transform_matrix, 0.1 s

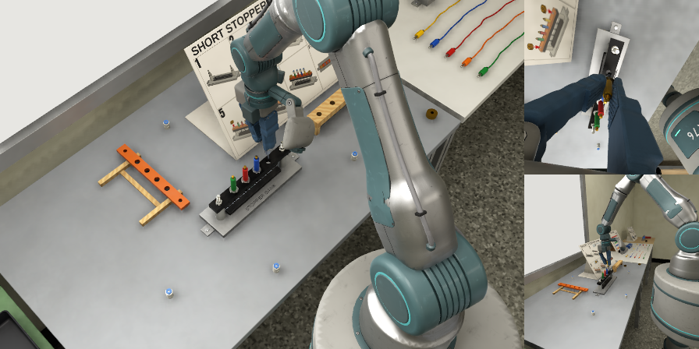R 511 -107 143, -12 -2 -99, -99 -9 12, 10. Camera -98 416 1187, 43 -36 -82, -64 -77 0
matrix: 0.092 -0.989 -0.119 0.511 -0.996 -0.091 -0.017 -0.107 0.006 0.120 -0.993 0.143; gripper: 0.010

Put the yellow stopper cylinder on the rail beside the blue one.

matrix: 0.092 -0.989 -0.118 0.509 -0.996 -0.091 -0.018 -0.106 0.007 0.119 -0.993 0.130; gripper: 0.000
